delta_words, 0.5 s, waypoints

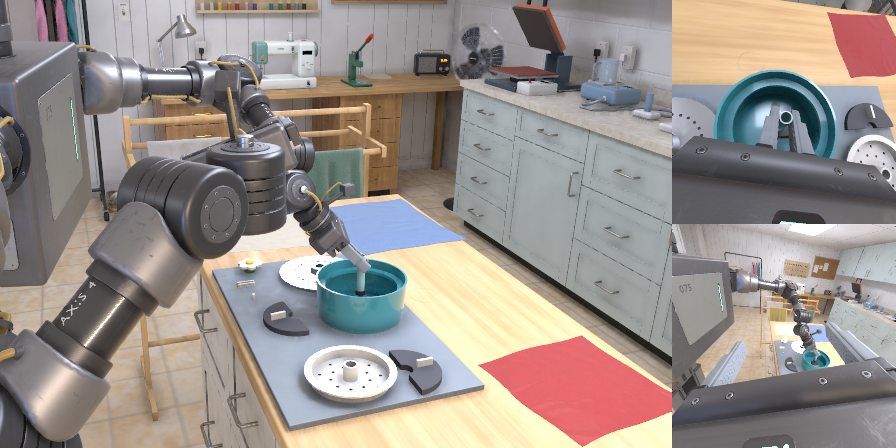R -115 213 808, -18 7 98, 91 -36 20, 110. L 67 585 1303, 69 72 8, 11 0 -99, 15. Base. Camera 713, 1 36 93, 100 -2 0

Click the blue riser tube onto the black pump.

R right 0 L down 10 tipaway 0 close 8 B500500500
